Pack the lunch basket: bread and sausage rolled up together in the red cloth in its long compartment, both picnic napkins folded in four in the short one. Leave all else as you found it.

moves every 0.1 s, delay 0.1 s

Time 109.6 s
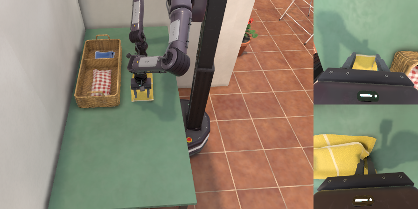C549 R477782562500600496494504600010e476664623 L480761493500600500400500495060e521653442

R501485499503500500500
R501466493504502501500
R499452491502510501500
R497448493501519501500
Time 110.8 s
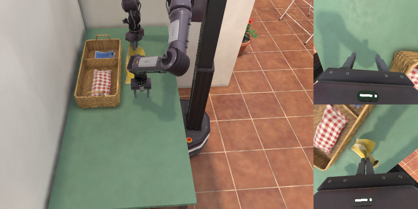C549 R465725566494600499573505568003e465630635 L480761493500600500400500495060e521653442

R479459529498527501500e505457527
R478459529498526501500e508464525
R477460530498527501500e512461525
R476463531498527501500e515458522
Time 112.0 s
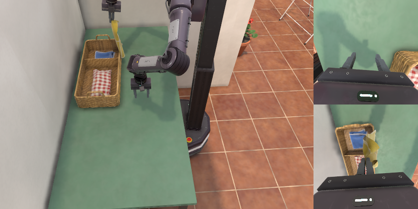C549 R427710600483599498598517507003e474610659 L479761493500600500400500495060e521652442

R469532499500499509500
R458521499499499509500
R453517499499500509500
R454519500499500509500
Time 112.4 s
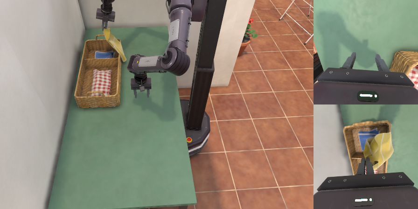C549 R410722600471596498595529507003e470619653 L480761493500600500400500495060e521652442

R459524501499500507500
R465528502500500505500
R470532501500500504500e492525471
R473534501
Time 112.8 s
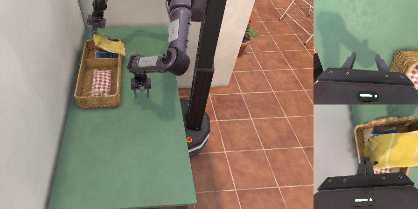C549 R393734600464593498593536507003e467629643 L480761493500600500400500495060e521652442

R474535500499499503500
R477533500499500503500e502540468
R487521501500500502500
hold
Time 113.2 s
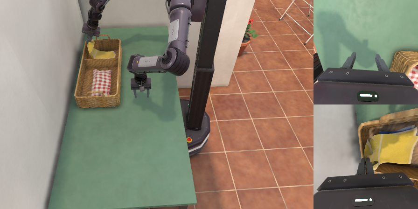C549 R383747601462592498592538507003e467642632 L479761493500600500400500495060e521652442

hold
hold
hold
hold
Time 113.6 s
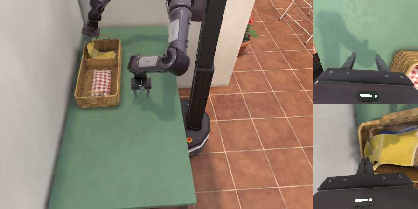C549 R383747601461592497592539507003e467642632 L480761493500600500400500495060e521652442

hold
hold
hold
hold
R502499501
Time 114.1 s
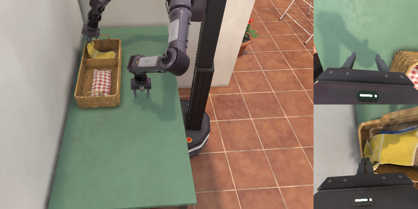C549 R383747600461592497592539507003e467642632 L480761493500600500400500495060e521652442

hold
R506502501500500499500
R521512502500500495500
R535521504500500491500
R537524504500500490500
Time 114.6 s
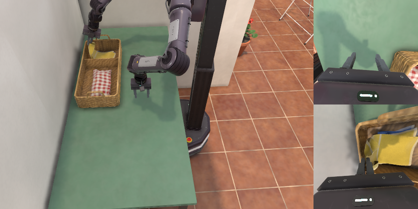C549 R391752601468595498594532507003e467644634 L480761493500600500400500495060e521652442

R533523504501500491500
R529521503501500491500
R529521503501500491500
R528520503500500492500
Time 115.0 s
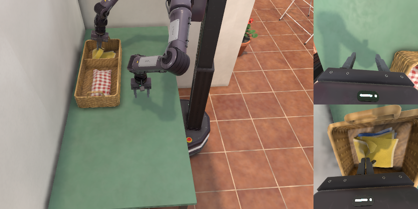C549 R402761602480598499598520508003e469649633 L480761493500600500400500495060e521652442

R529521503500500492500
R528520504501500492500
R526518503501500492540
R516511501500500495540
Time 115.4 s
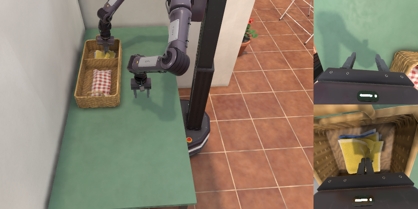C549 R415772603494600500599506508003e471654630 L480761493500600500400500495060e521652442

R506504501500500499540
R502500501500500500540
hold
hold
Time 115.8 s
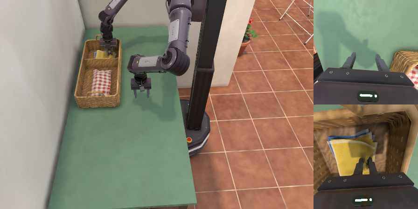C549 R416773603495600500600505508030e471655630 L480761493500600500400500495060e521652442

hold
hold
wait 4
R502498501
hold
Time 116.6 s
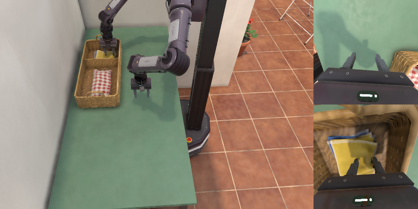C549 R416773603495600500600505508043e471655630 L480761493500600500400500495060e521652442

hold
R501496501500500501500
R500480501500500504500
R497463499499500508487
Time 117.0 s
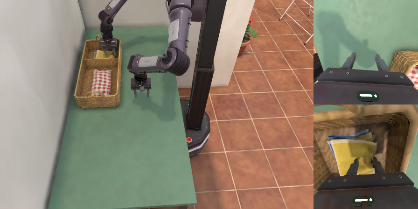C549 R416769603492600500599508508043e470652634 L480761493500600500400500495060e521652442

R483465492499500510500
R471479485499500510500
R477490486e501509488
R491496494500500502500e506517498
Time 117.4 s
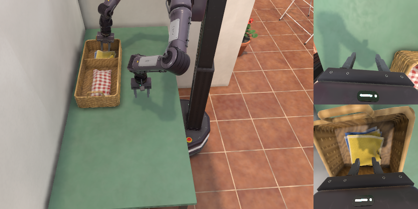C549 R407759598480598498598520508030e469648637 L480761493500600500400500495060e521653442

Re509518505
Re509518504
Re509518502
Re510518500
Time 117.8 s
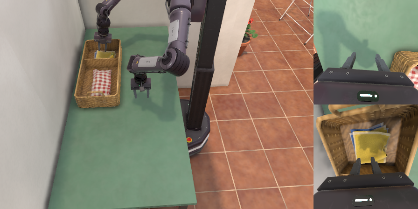C549 R406759598480598499598520508030e473656640 L480761493500600500400500495060e521653442

Re510518499
Re510517498
R501499500e510517498
Re511517497
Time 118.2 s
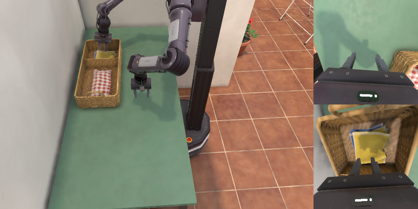C549 R406759598480598499598520508030e478663640 L480761493500600500400500495060e521653442

Re511517496
Re511516495
Re512516494
Re512515493
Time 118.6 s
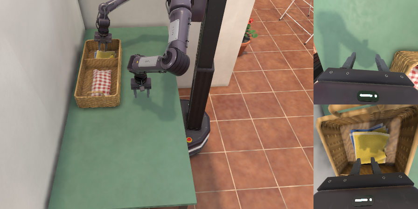C549 R406759598480598499598520508030e483671639 L480761493500600500400500495060e521653442

Re512515493
Re513515492
R501499500500500501500e513514491
R501499500e513513490
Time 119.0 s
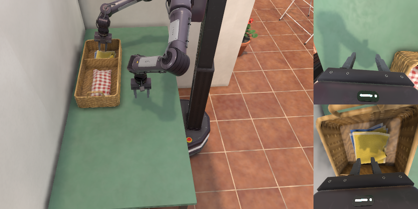C549 R406759598480598499598520508030e490678636 L480761493500600500400500495060e521653442

Re513513489
Re512512488
Re512511488
Re511510487
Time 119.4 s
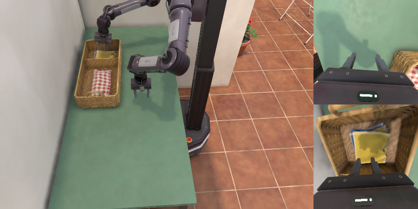C549 R406759598480598499598520508030e496684632 L480761493500600500400500495060e521653442

Re511509487
R501499501e510508487
R493503497500500502490e499500488
R479508489500500504500e481488486
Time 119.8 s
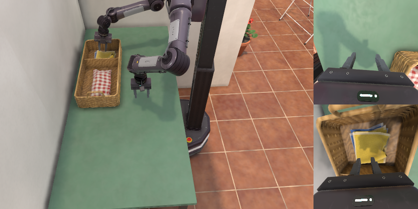C549 R406759598480598498598520508030e500687627 L480761493500600500400500495060e521653442

R475516487500500504500
R485523493
R494528497
R498529499
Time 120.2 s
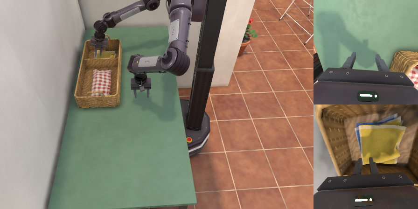C549 R398770593476597498597524508020e489679620 L479761493500600500400500495060e521653442

R501521500
R502508501500500501500
R502500501
hold
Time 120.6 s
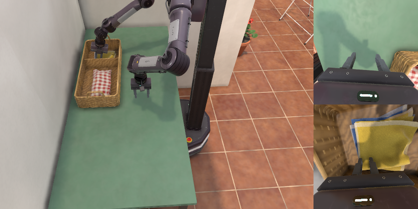C549 R397776593475597498597525508020e484674615 L480761493500600500400500495060e521653442

R503498501
hold
hold
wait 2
R503497501
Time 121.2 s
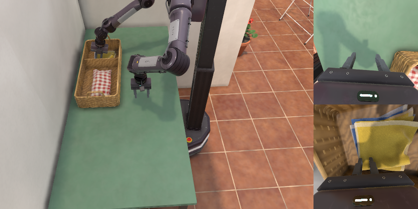C549 R397776593475597498597525508020e485674615 L480761493500600500400500495060e521653442

hold
hold
hold
R504483502500500499500
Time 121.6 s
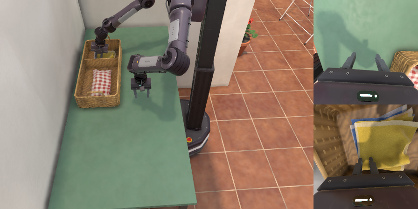C549 R397775593476597498597524508020e485675616 L480761493500600500400500495060e521653442

R505466503500500498500
R507459505500500498500
R508457505500500498511
R513458506500500498500
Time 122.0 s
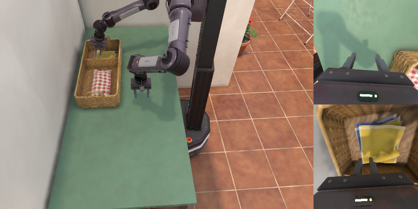C549 R400757594478598499597522508020e493683624 L480761493500600500400500495060e521653442

R520461507500500499531
R530466509
R538472511499500501540
R542476512499500502536
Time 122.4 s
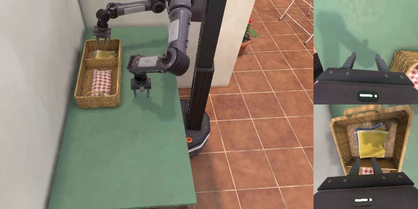C549 R411744598478597498597523508049e507691626 L479761493500600500400500495060e521653442

R542478512500500502500
R529485509
R512494504500501501500
R502499501500500500500
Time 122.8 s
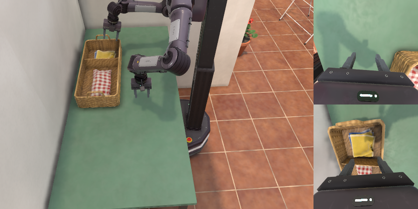C549 R423738601475597498596526507070e520695626 L480761493500600500400500495060e521653442

hold
hold
hold
hold
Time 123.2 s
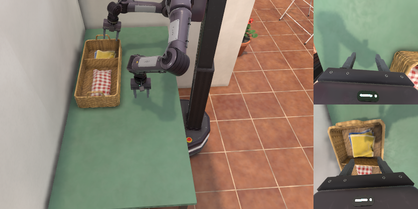C549 R423738601475597498597525508070e520695625 L480761493500600500400500495060e521653442

hold
hold
hold
hold
hold
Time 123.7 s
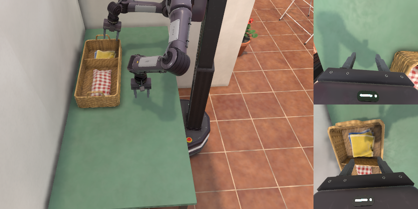C549 R423738601475597498597525508070e520695625 L480761493500600500400500495060e521653442

hold
hold
hold
hold
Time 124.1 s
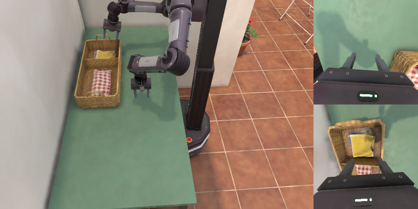C549 R423738601475597498597525508070e520695625 L480761493500600500400500495060e521653442

hold
hold
hold
hold
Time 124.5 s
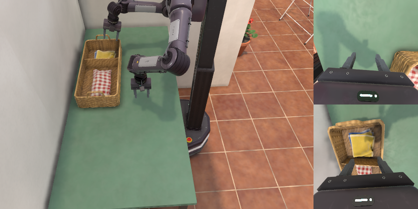C549 R423738601475597498597525508070e520695625 L480761493500600500400500495060e521653442

done
